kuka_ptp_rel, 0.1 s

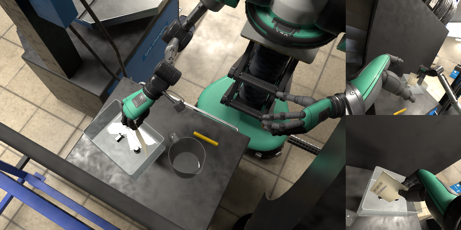R joints 37 26 -13 111 1 -93 43, 591 -288 919, 20 -7 -98, 85 -48 21, 0, tips 17 44 124, 22 54 125, 3 54 125, -11 45 120, -27 51 109. L joints 16 36 3 143 -109 53 -131, 419 68 1097, 8 -92 -39, -93 7 -36, 96, tips 15 12 123, 21 -106 124, 4 -106 125, -13 -107 122, -28 -104 102. Torso joints 209. Camera 830 8 1826, -33 -21 -92, -48 88 -3

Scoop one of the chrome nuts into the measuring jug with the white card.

R: PTP_REL {A1 -4.12, A2 2.54, A3 2.26, A4 1.89, A5 4.29, A6 7.07, A7 -4.00}
R: SET_thumb({thumb_x 1.0, thumb_y 4.0, thumb_z -3.0})
R: SET_index({index_x -1.0, index_y -2.0, index_z -2.0})
R: SET_middle({middle_x 1.0, middle_y -1.0, middle_z -1.0})
L: PTP_REL {A1 -0.05, A2 0.00, A3 0.06, A4 -0.02, A5 0.07, A6 -0.01, A7 -0.06}
